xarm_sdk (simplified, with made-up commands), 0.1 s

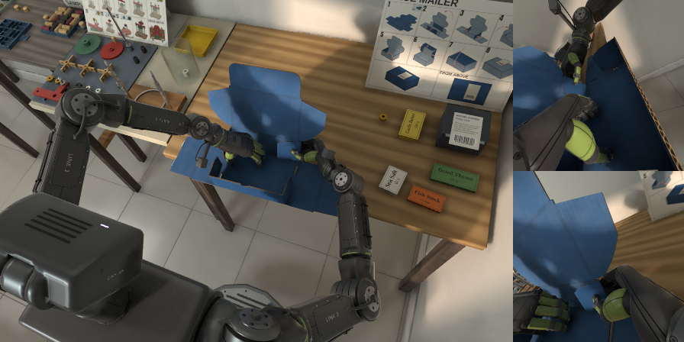R 583 -94 926, -7 91 -40, 99 3 -10, 0, tips 17 48 118, 21 64 124, 4 62 123, -12 66 120, -28 68 109. L 516 46 898, 4 2 -100, -32 95 0, 70, tips 15 -5 125, 21 -89 126, 4 -90 125, -13 -89 121, -28 -91 109. Base. Camera 50 -325 1866, 40 29 -87, 37 -92 -14
right.set_servo_cartesian([582.6, -94.3, 925.8, -166.4, -65.7, 79.4])
right.set_gripper_position(0)
right.move_thumb(17.1, 47.8, 118.1)
right.move_index(20.6, 64.1, 123.7)
right.move_middle(4.2, 61.6, 123.3)
right.move_ring(-12.3, 66.2, 120.5)
right.move_little(-27.8, 68.2, 109.0)
left.set_servo_cartesian([516.3, 45.7, 897.6, 179.8, 2.7, -161.1])
left.set_gripper_position(619)
left.move_thumb(15.1, -4.6, 124.6)
left.move_index(20.7, -89.3, 125.6)
left.move_middle(4.1, -89.6, 125.4)
left.move_ring(-12.6, -89.4, 121.4)
left.move_little(-27.5, -91.2, 108.5)
base.move(0.0, 0.0, 0.0)

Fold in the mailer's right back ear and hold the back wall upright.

right.set_servo_cartesian([582.5, -92.1, 922.6, -167.1, -65.8, 80.1])
right.move_thumb(17.2, 57.0, 115.1)
right.move_index(20.6, 50.7, 119.7)
right.move_middle(4.7, 51.7, 120.3)
right.move_ring(-12.3, 65.1, 120.3)
right.move_little(-27.8, 63.8, 109.0)
left.set_servo_cartesian([515.2, 47.4, 887.0, 177.7, 2.7, -161.0])
left.set_gripper_position(645)
left.move_thumb(14.8, -4.4, 124.3)
left.move_index(20.2, -96.0, 124.5)
left.move_middle(3.8, -89.2, 125.6)
left.move_ring(-12.6, -89.1, 121.4)
left.move_little(-27.1, -90.9, 108.3)
base.move(0.0, -0.1, 0.0)
